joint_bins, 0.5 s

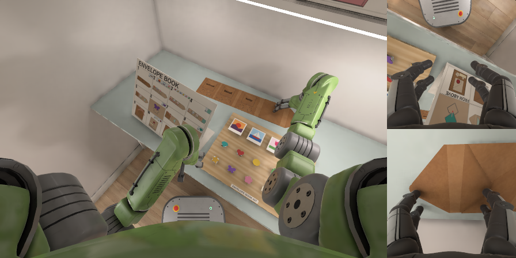R joints 33 25 34 44 145 111 49, 579 -516 18, 18 -9 -98, 47 88 0, 121, tips 19 -68 147, 18 69 148, -18 70 147, -18 -70 147. L joints -43 -52 77 100 103 161 51, 294 26 92, 15 -2 -99, 15 99 0, 74, tips 18 45 147, 18 -45 147, -18 -45 147, -18 45 147. Torso joints 672. Base. Head 0 60. Camera 98 0 682, 50 0 -87, 0 -100 0

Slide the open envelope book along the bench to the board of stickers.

157 131 127 125 133 128 106 244 128 127 127 128 129 127 128 128 128 128 128 128 128 128 128 128 128 128 128 150 128 128 128 128 128 128 128 128 128 128 128 128 128 128 128 128 128 128
